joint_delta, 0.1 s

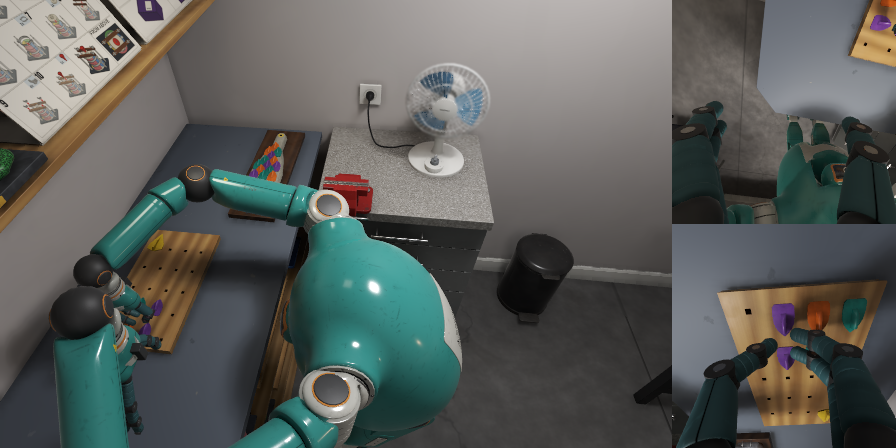R joints 124 41 -91 76 105 -89 69, 560 -65 79, -1 -11 -99, 99 -16 1, 13, tips 0 -16 146, 12 15 147, -12 14 147. L joints 123 72 -54 108 -59 115 -16, 400 189 282, 0 0 -100, 0 -100 0, 126, tips 0 75 145, 12 -74 147, -12 -74 147. Torso joints 412. Base. Camera 53 495 1002, 0 -69 -73, -100 2 -2

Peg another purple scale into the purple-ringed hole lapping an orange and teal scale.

R492495499500493510505501t500500500i500500499m500500500 L500500500500500500500500 B500500500
